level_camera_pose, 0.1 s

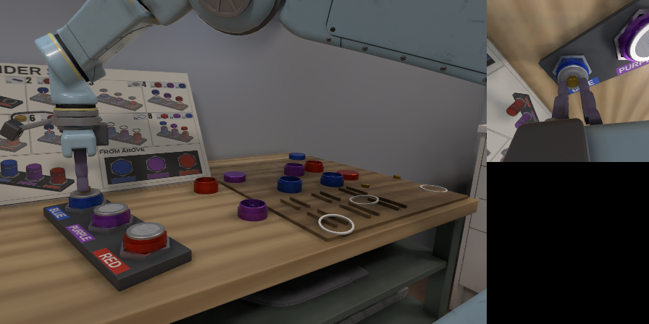R -263 148 504, 0 100 0, 46 0 -89, 16. Base. Camera 206, 1 21 98, 100 -2 0
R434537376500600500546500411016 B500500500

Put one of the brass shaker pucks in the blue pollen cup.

R434537376500600500546500411031
